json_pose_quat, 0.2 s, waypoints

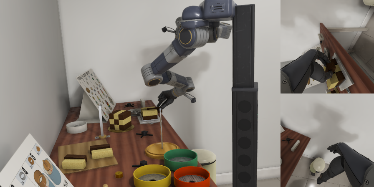R 319 -405 346, 12 5 -99, 29 -96 -2, 96, tips 15 -12 123, 21 106 124, 4 106 125, -13 107 122, -28 104 102. L 369 -174 67, 66 35 -66, -47 88 0, 23, tips 15 -26 124, 24 -64 125, 6 -63 124, -10 -42 59, -22 -40 54. Base. Camera -161 1474 515, 36 -91 -20, -93 -35 -7
{"right": {"position": [0.319, -0.405, 0.346], "rotation": [0.017, -0.987, -0.145, -0.062], "gripper": 0.096, "thumb": [0.015, -0.012, 0.123], "index": [0.021, 0.106, 0.124], "middle": [0.004, 0.106, 0.125], "ring": [-0.013, 0.107, 0.122], "little": [-0.028, 0.104, 0.102]}, "left": {"position": [0.369, -0.174, 0.067], "rotation": [0.398, -0.220, 0.885, 0.100], "gripper": 0.023, "thumb": [0.015, -0.026, 0.124], "index": [0.024, -0.064, 0.125], "middle": [0.006, -0.063, 0.124], "ring": [-0.010, -0.042, 0.059], "little": [-0.022, -0.040, 0.054]}, "base": [0.000, 0.000, 0.000]}

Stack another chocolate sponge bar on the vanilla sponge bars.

{"right": {"position": [0.319, -0.406, 0.346]}, "left": {"position": [0.369, -0.174, 0.065], "gripper": 0.008, "thumb": [0.015, -0.031, 0.123], "index": [0.024, -0.063, 0.125], "middle": [0.006, -0.060, 0.123], "little": [-0.021, -0.040, 0.054]}}
